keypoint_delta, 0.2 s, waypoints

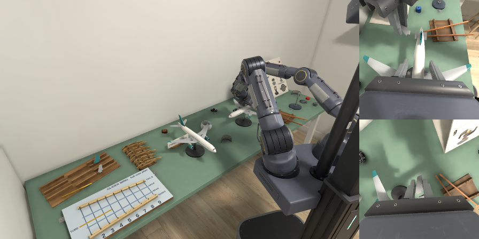R 500 724 1438, -5 100 6, 97 4 23, 19. L 453 731 1324, 53 75 41, 61 0 -79, 55. Base. Camera 848, -1 53 85, 100 1 0

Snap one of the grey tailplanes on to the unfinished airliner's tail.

R503506494509501503490501499 L508512507499499500499499500 B500500500
